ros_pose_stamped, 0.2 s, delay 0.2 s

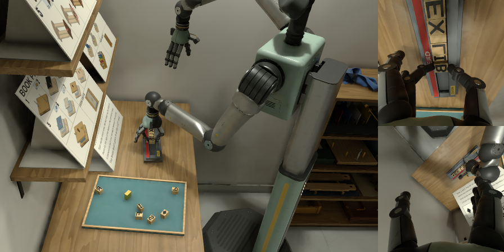R 545 1 426, 0 0 -100, 0 100 0, 126, tips 0 -75 145, 23 74 147, 0 74 147, -23 74 147. L 559 182 47, 0 -1 -100, -86 -50 0, 23, tips 0 22 144, 23 -78 145, 0 -19 146, -23 -77 145. Base. Camera -262 1307 1205, 38 -70 -61, -84 -54 9
right_pose: {position: {x: 0.5452, y: 0.0009, z: 0.4256}, orientation: {x: 0.000, y: -1.000, z: 0.001, w: 0.001}}
right_gripper: {position: 0.1261}
right_thumb: {thumb_x: 0.0000, thumb_y: -0.0753, thumb_z: 0.1451}
right_index: {index_x: 0.0230, index_y: 0.0736, index_z: 0.1467}
right_middle: {middle_x: 0.0000, middle_y: 0.0736, middle_z: 0.1467}
right_ring: {ring_x: -0.0230, ring_y: 0.0736, ring_z: 0.1467}
left_pose: {position: {x: 0.5590, y: 0.1819, z: 0.0472}, orientation: {x: 0.867, y: -0.498, z: 0.001, w: 0.003}}
left_gripper: {position: 0.0232}
left_thumb: {thumb_x: 0.0000, thumb_y: 0.0218, thumb_z: 0.1442}
left_index: {index_x: 0.0230, index_y: -0.0777, index_z: 0.1447}
left_middle: {middle_x: 0.0000, middle_y: -0.0191, middle_z: 0.1457}
left_ring: {ring_x: -0.0230, ring_y: -0.0774, ring_z: 0.1449}
base: {forward: 0.0000, left: 0.0000, turn_left: 0.000}

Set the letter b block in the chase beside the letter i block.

right_pose: {position: {x: 0.5456, y: 0.0008, z: 0.4255}, orientation: {x: 0.000, y: -1.000, z: 0.001, w: 0.001}}
left_pose: {position: {x: 0.5620, y: 0.1786, z: 0.0473}, orientation: {x: 0.867, y: -0.498, z: 0.002, w: 0.003}}
left_gripper: {position: 0.0241}
left_thumb: {thumb_x: 0.0000, thumb_y: 0.0229, thumb_z: 0.1442}
left_index: {index_x: 0.0230, index_y: -0.0778, index_z: 0.1446}
left_middle: {middle_x: 0.0000, middle_y: -0.0202, middle_z: 0.1458}
left_ring: {ring_x: -0.0230, ring_y: -0.0771, ring_z: 0.1450}
